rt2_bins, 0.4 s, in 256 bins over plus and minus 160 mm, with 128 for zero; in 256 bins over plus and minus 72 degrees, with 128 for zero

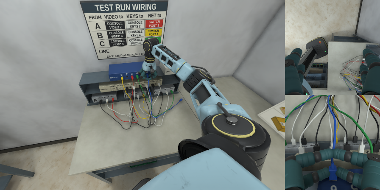R 541 -430 224, 1 4 -100, 47 88 4, 0, tips 19 -5 109, 19 6 109, -19 12 108, -19 -11 107. L 498 278 575, 0 0 -100, 91 -43 0, 112, tips 19 66 131, 19 -66 131, -19 -66 131, -19 66 131. Base. Head -38 45. Camera 115 -49 646, 56 -44 -71, -62 -79 0

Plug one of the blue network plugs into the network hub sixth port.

0 131 127 128 128 128 128 255 128 128 128 128 128 128 128 128 128 128 128 128 127 129 128 128 128 128 0 128 128 128 128 128 128 128 128 128 128 128 128 128 128 128 128 128
